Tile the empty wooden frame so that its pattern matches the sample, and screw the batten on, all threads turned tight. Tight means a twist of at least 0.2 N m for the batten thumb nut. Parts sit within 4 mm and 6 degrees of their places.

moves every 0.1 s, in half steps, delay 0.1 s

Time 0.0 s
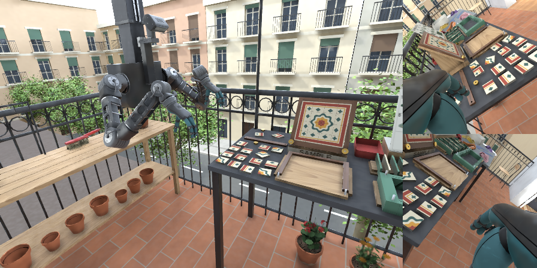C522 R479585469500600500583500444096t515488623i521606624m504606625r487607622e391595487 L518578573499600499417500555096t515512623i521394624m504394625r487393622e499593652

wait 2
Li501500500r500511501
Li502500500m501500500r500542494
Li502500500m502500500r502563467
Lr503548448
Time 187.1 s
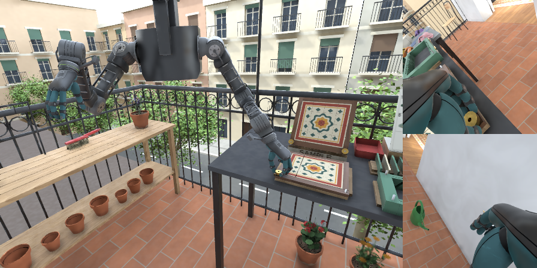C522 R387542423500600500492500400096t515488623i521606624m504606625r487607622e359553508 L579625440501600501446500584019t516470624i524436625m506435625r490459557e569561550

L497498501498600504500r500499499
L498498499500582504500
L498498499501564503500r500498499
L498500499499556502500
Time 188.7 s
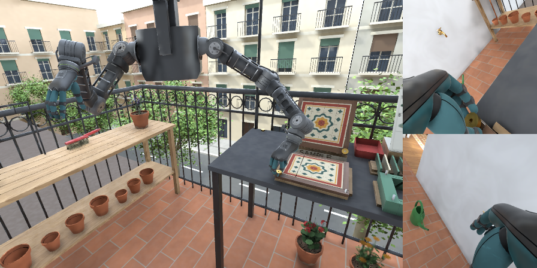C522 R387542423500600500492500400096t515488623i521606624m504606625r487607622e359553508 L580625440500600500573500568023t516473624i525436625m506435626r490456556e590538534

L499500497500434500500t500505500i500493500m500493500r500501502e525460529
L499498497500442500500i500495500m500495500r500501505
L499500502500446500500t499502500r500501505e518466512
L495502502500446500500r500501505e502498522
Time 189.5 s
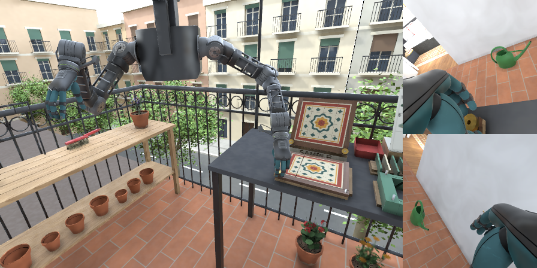C522 R387542423500600500492500400096t515488623i521606624m504606625r487607622e359553508 L579625440499600500501500600033t515477624i524429625m506428626r490460565e589539546

L503500499501424498500
L503502499501406498500
L499502497499392497500
L499500497499382497500
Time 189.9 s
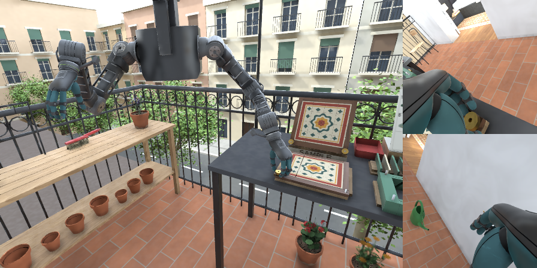C522 R387542423500600500492500400096t515488623i521606624m504606625r487607622e359553508 L580625440499600500442499582034t515477624i524428625m506428626r490459566e569561550

L500500496501376498500e379576430
L500500496501374498500
L502498496501374498500
L501500498501378498500e419510381
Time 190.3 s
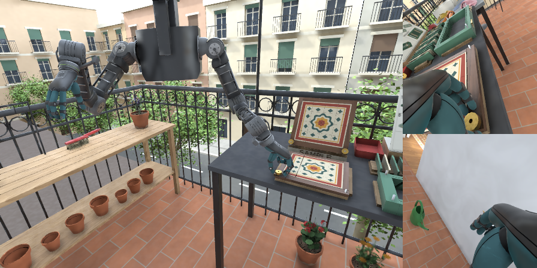C522 R387542423500600500492500400096t515488623i521606624m504606625r487607622e359553508 L580625440499600499400499507034t515477624i524428625m506428626r490459566e545573533

L499500497503416499500
L499498497503464499500
L501500503503492499500
hold
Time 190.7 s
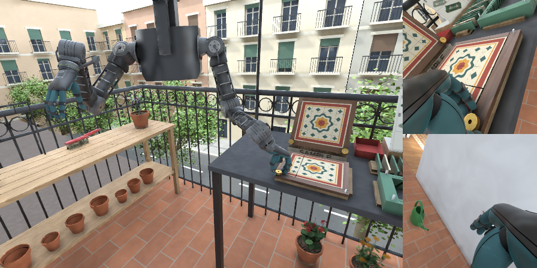C522 R387542423500600500492500400096t515488623i521606624m504606625r487607622e359553508 L580625440500600500405500469034t515477624i524428625m506428626r490459566e539573522

Lt500498500i500503500m500504499
Lt500489500i500512500m500513499
L500502500500504500500i500512500
L497504501500540500500t500490500i499506500m500505500
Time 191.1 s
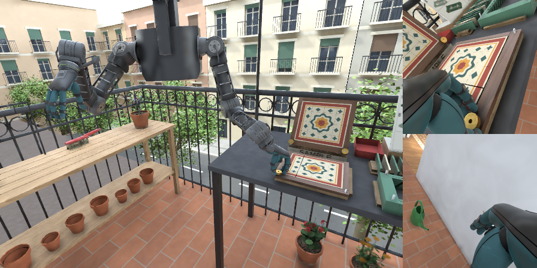C522 R387542423500600500492500400096t515488623i521606624m504606625r487607622e359553508 L580625440500600500405500470020t515472625i524438626m506436626r490459566e539573522

L496504500500588500500t500499499m500501499
L495504504500618500500t501494498i499503499m500505498r500500499e578488612
L495502504500626500500t500489497i499506498m500508497r500500497
L496500503502626501500t499486496i499507497m500508497e613448595
